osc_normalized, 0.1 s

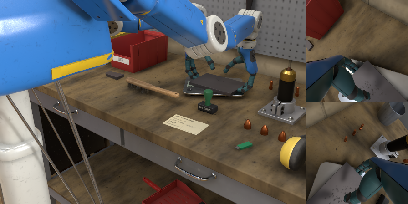R 663 -95 58, -14 62 -77, 11 -77 -63, 71, tips 15 4 124, 21 89 125, 4 90 125. L 645 35 57, 5 -63 -77, 13 -76 63, 70, tips 15 -4 125, 21 -89 125, 4 -90 125. Base. Camera -335 -849 550, 57 70 -43, 77 -64 -3

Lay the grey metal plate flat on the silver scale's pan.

[-0.001, 0.000, -0.013, 0.000, 0.000, 0.000, -0.15, 0.000, 0.000, 0.000, 0.000, 0.000, 0.000, 0.000, 0.000, 0.000, -0.002, -0.003, -0.012, 0.000, 0.000, 0.000, -0.13, 0.000, 0.000, 0.000, 0.000, 0.000, 0.000, 0.000, 0.000, 0.000, 0.000, 0.000, 0.000]
